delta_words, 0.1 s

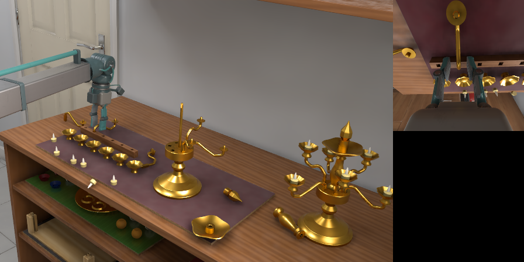R -319 665 1491, -7 99 -8, 78 0 -63, 34. Base. Camera 721, 3 41 91, 100 -7 0

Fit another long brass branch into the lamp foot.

R right 0 close 34 B500500500
